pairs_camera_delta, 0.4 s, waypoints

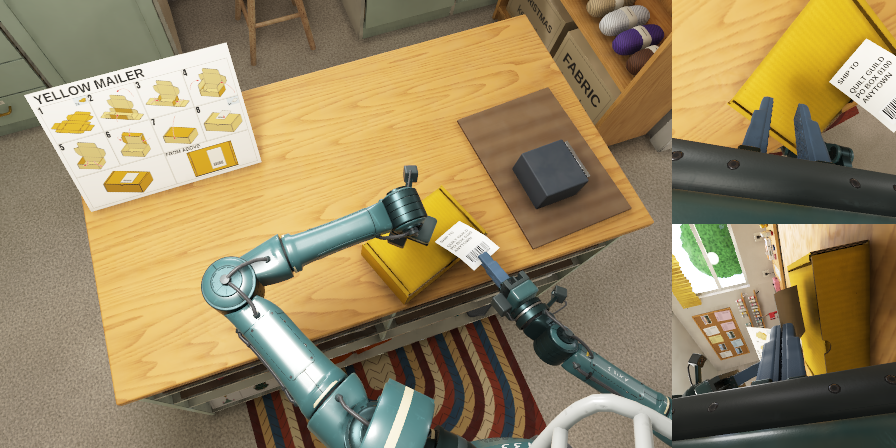R 306 73 1071, -49 -72 50, 12 50 85, 0. L 137 14 1053, 13 18 98, 92 36 -18, 24. Base. Camera 1139, 0 -38 -92

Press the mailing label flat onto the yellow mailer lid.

R: position x=-53 y=-30 z=+16 rotation rx=+0.0 ry=+0.6 rz=+1.4 grip=-1 | L: position x=-9 y=-7 z=+4 rotation rx=+1.4 ry=-2.9 rz=-8.7 | base forward=+0 left=+0 turn_left=+0.0
